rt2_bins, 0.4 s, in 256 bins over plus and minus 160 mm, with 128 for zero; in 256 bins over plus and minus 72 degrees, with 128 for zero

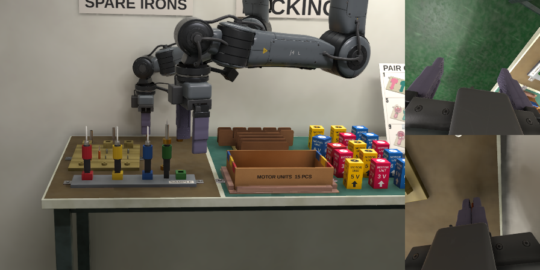R 306 -447 35, 0 0 -100, -23 -97 0, 5. L 383 253 205, 0 0 -100, 0 -100 0, 94. Base. Camera 736 1310 528, -32 -91 -27, -94 33 3

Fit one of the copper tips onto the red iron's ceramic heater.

0 160 173 161 128 128 128 240 128 128 128 128 128 128 0 128 128 128
